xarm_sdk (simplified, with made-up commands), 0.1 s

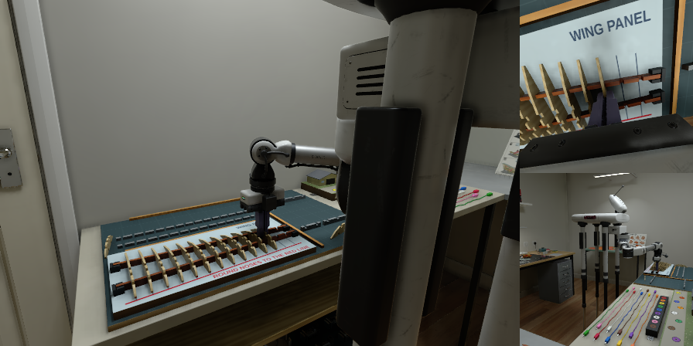R 595 -16 53, 1 0 -100, -1 -100 0, 4. Base. Camera -5 346 388, 84 -49 -24, -51 -86 0
arm.set_servo_cartesian([595.0, -16.4, 53.0, -180.0, -0.4, -0.5])
arm.set_gripper_position(29)
base.move(0.0, 0.0, 0.0)

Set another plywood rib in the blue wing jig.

arm.set_servo_cartesian([595.1, -16.3, 51.0, -180.2, 0.1, -0.5])
arm.set_gripper_position(122)
